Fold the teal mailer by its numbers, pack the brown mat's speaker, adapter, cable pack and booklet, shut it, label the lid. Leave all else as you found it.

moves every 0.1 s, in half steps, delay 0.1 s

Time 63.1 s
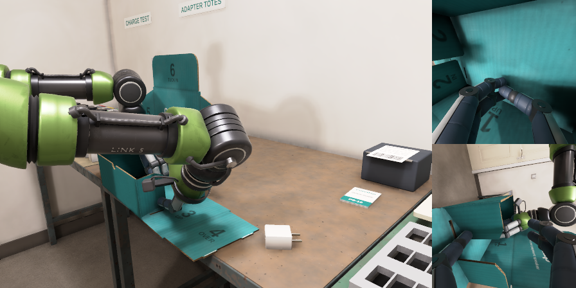C516 R471558397440518578489402514089t500442644i512548646m488547646e431505316 L466574428542586470454548574000t500499639i512496645m488500644e372504400

Rt500509501 Lt500485491
Rt500506500 Li500521489
R500500503t500504500 Lt500485491m500517490
Lt500488493i500519491m500514492
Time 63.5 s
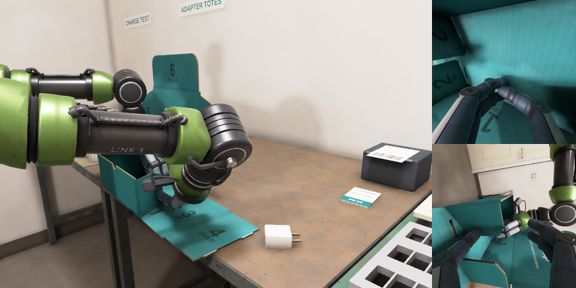C516 R471558397440518578489402514078t500452645i512548646m488547646e431505316 L466574428542586470454549574000t500498639i512496645m488500644e372504400

Lt500493496i500514494m500510495
Lt500499500i500510497m500505498
Rt500499500 Lt500505502i500505499m500500501
R499500501 Lt500508504i500501501m500497502
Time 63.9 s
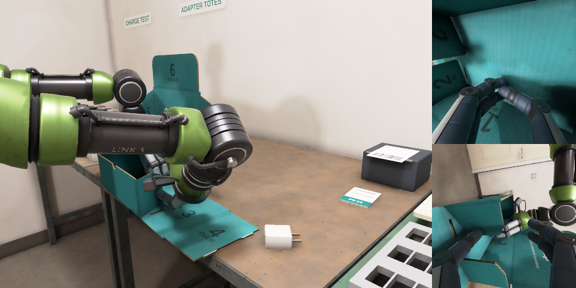C516 R471558397440518578489402514077t500454645i512548646m488547646e431505316 L466574428542586470453548574000t500501641i512495646m488499646e372504400

Rt500498500 Lt500507503i500502500m500497501
Lt500506502
R515498476501504501500t500498500
R540496438501508501500 Lm500497501
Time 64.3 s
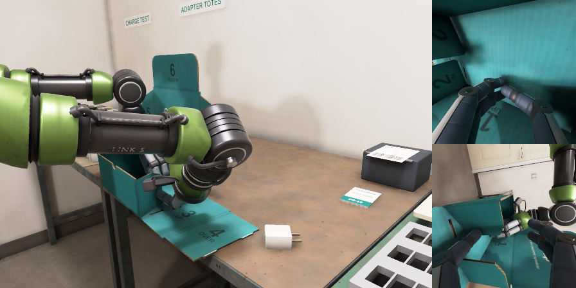C516 R471558397440518578489402514078t500452645i512548646m488547646e431505316 L465574428542586470453548574000t500504642i512494646m488498646e372504400

R563492403501512501500
R577490383501514501500 Lt500493496i500512495m500507496
R564492367501516501500 Lt500483490i500520491m500516491
R538496359501516501500 Lt500479487i500523488m500520488
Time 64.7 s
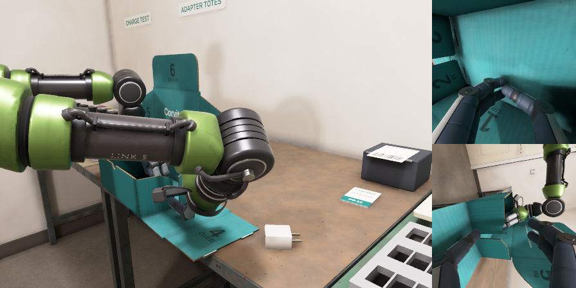C516 R483557378447516583491401514079t500451645i512548646m488547646e431505317 L466574428542586470454549574000t500500639i512496646m488499645e372504400

R506502353501516501500 Lt500482489
R480506350503516500500 Lt500485491m500517490
R476532366503516500500
R485568394501516501500
